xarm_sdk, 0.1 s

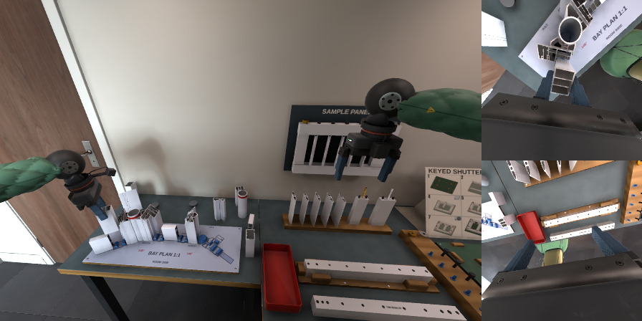R 596 -299 374, 0 0 -100, 0 -100 0, 110. L 588 532 185, 8 -13 -99, -85 -53 0, 32. Base. Camera 150 8 641, 89 6 -46, 7 -100 0
right.set_servo_cartesian([595.6, -299.4, 373.7, 179.9, 0.1, 0.0])
right.set_gripper_position(850)
left.set_servo_cartesian([588.1, 531.7, 185.2, 180.0, -9.1, -57.9])
left.set_gripper_position(246)
base.move(0.0, 0.0, 0.0)

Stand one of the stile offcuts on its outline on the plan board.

right.set_servo_cartesian([595.2, -299.6, 373.8, 179.8, 0.1, 0.0])
left.set_servo_cartesian([589.9, 530.8, 158.1, 180.1, -9.2, -57.9])
left.set_gripper_position(186)
